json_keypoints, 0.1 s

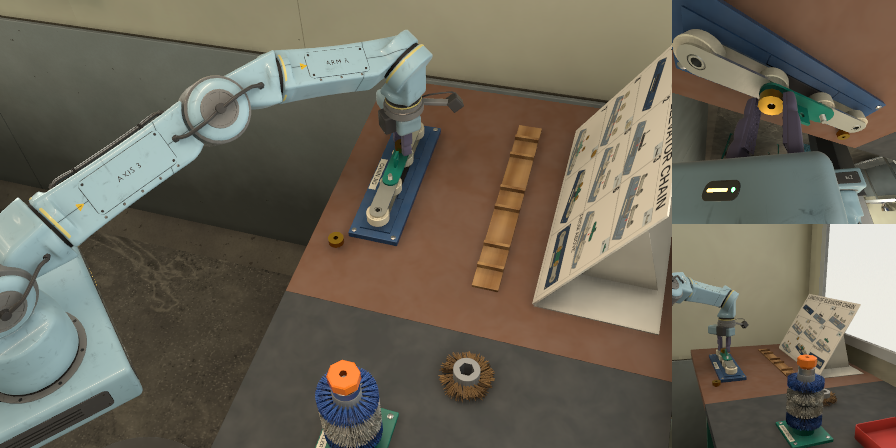R 777 58 67, 0 0 -100, -14 -99 0, 26. Base. Camera 245 -832 1056, 26 61 -75, 87 -49 -10
{"arm": {"points": [778.0, 58.1, 187.1, 780.6, 81.1, 67.1, 774.3, 35.1, 67.1]}, "base": [0.0, 0.0, 0.000]}

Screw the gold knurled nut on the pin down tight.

{"arm": {"points": [772.4, 60.2, 186.1, 777.9, 68.7, 66.1, 766.0, 52.1, 66.1]}, "base": [0.0, 0.1, 0.000]}
